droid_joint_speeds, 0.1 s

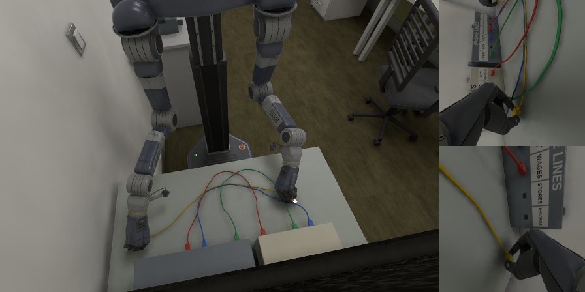R joints 13 17 2 75 -8 -40 -46, 588 -382 21, 22 -62 -75, 94 34 0, 1, tips 15 36 124, 15 60 126, 7 44 64, -10 41 57, -22 41 52. L joints 2 0 5 93 26 -45 -88, 528 216 21, 56 36 -75, -54 84 0, 2, tips 15 -33 124, 16 -58 126, 6 -44 65, -10 -41 58, -21 -40 52. Torso joints 627. Base. Camera 739 -53 812, -53 4 -84, 17 98 -6

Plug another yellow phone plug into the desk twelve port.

[0.19, 0.00, -0.08, 0.28, 0.59, -0.29, -0.66, 1.00, -0.005, -0.035, 0.015, -0.005, 0.030, 0.015, 0.000, 0.000, 0.000, -0.001, 0.010, -0.005, 0.000, 0.000, 0.000, 0.00, -0.01, 0.00, 0.28, -0.10, -0.25, 0.15, 1.00, 0.000, 0.000, 0.000, 0.000, 0.000, 0.000, 0.000, 0.000, 0.000, 0.000, 0.000, 0.000, -0.003, -0.008, -0.009, 0.000, 0.000, 0.000, 0.00]
